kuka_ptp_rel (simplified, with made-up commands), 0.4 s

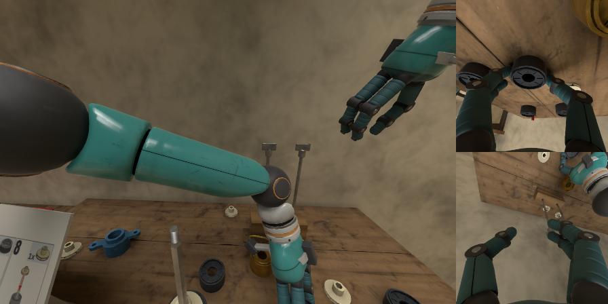R joints 76 77 -50 114 84 -80 -56, 500 -241 335, 36 14 -92, -37 93 0, 50, tips 0 -34 145, 12 33 147, -12 34 147. L joints 80 12 -89 64 99 -57 -148, 385 -126 25, -24 -30 -92, 86 -51 -6, 56, tips 0 29 148, 12 -39 150, -12 -49 147. Torso joints 475. Base. Head 3 17. Camera 201 5 374, 96 5 -29, 5 -100 0

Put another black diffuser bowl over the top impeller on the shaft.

R: GRIP(40.2)
R: SET_thumb({thumb_x 0.0, thumb_y 4.6, thumb_z 0.2})
R: SET_index({index_x 0.0, index_y -4.3, index_z 0.0})
R: SET_middle({middle_x 0.0, middle_y -4.5, middle_z 0.1})
L: PTP_REL {A1 1.56, A2 1.80, A3 0.86, A4 3.51, A5 -0.09, A6 -1.03, A7 2.30}
L: GRIP(41.3)
